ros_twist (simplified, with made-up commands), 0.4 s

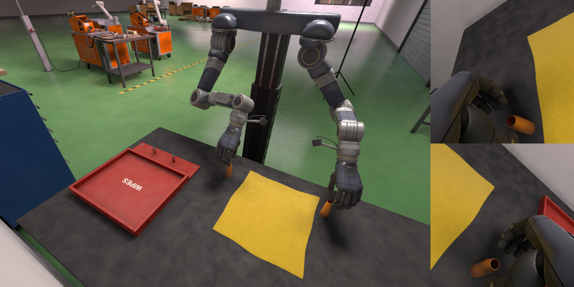R 463 44 98, 0 0 -100, 100 0 0, 42, tips 15 18 124, 21 75 125, 4 75 125, -12 76 122, -28 79 109. L 468 439 98, 0 0 -100, -94 -35 0, 42, tips 15 -18 124, 21 -75 126, 4 -76 125, -12 -76 122, -28 -78 109. Base. Camera 1064 283 654, -71 -37 -59, -48 88 3

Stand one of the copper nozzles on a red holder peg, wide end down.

right_twist: {linear: {x: 0.001, y: -0.001, z: -0.111}, angular: {x: 0.01, y: 0.00, z: 0.00}}
right_gripper: {position: 0.037}
right_thumb: {thumb_x: 0.000, thumb_y: -0.007, thumb_z: 0.000}
right_index: {index_x: 0.000, index_y: 0.000, index_z: 0.000}
right_middle: {middle_x: 0.000, middle_y: -0.002, middle_z: 0.000}
right_ring: {ring_x: 0.000, ring_y: 0.000, ring_z: 0.000}
right_little: {little_x: 0.000, little_y: 0.000, little_z: 0.000}
left_twist: {linear: {x: 0.002, y: 0.000, z: -0.111}, angular: {x: 0.00, y: 0.00, z: 0.00}}
left_gripper: {position: 0.021}
left_thumb: {thumb_x: 0.001, thumb_y: -0.016, thumb_z: -0.004}
left_index: {index_x: 0.000, index_y: 0.010, index_z: -0.002}
left_middle: {middle_x: 0.000, middle_y: 0.008, middle_z: -0.002}
left_ring: {ring_x: 0.000, ring_y: 0.000, ring_z: 0.000}
left_little: {little_x: 0.000, little_y: 0.000, little_z: 0.000}
cmd_vel: {linear: {x: 0.000, y: 0.000}, angular: {z: 0.000}}
